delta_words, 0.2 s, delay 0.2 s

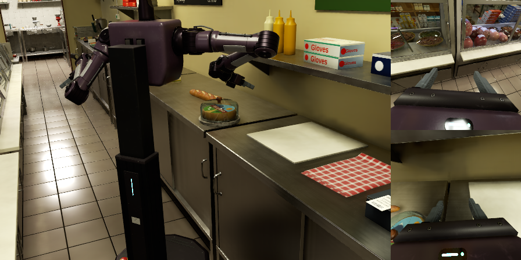R 243 449 1951, 77 50 40, 46 0 -89, 62. L -742 436 2133, -82 57 -5, -6 0 100, 89. Base. Camera 688, -2 33 94, 100 5 0

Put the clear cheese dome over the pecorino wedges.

done
